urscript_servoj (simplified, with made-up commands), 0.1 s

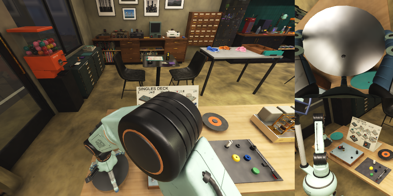R joints -48 34 103 -10 39 29, 316 373 30, 0 0 -100, 90 44 0, 142, tips 0 -95 137, 82 48 137, -82 48 137. Torso joints 268. Base. Camera 59 205 681, 79 -5 -61, -6 -100 0
servoj([-0.8356, 0.5860, 1.7929, -0.1722, 0.6779, 0.5090])
rq_move(0)
set_thumb([0.000, -0.095, 0.137])
set_index([0.082, 0.048, 0.137])
set_middle([-0.082, 0.048, 0.137])
set_torso([0.268])
set_base([0.000, 0.000, 0.0000])

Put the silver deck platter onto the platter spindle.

servoj([-0.8354, 0.5814, 1.7923, -0.1686, 0.6846, 0.5054])
set_thumb([0.000, -0.057, 0.148])
set_index([0.033, 0.019, 0.149])
set_middle([-0.031, 0.018, 0.148])
set_base([0.000, 0.000, 0.0001])
